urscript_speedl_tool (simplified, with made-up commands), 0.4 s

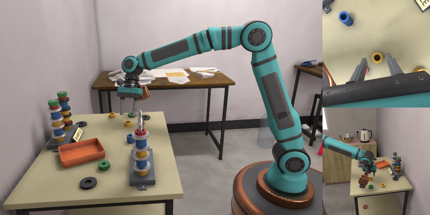R -160 427 1059, -11 91 -40, -97 0 26, 49. Camera 489, 0 35 94, 100 1 0

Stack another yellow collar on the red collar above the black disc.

speedl(in_tool([-0.020, 0.000, 0.041, 0.00, 0.00, 0.00]), a=5)
rq_move(141)
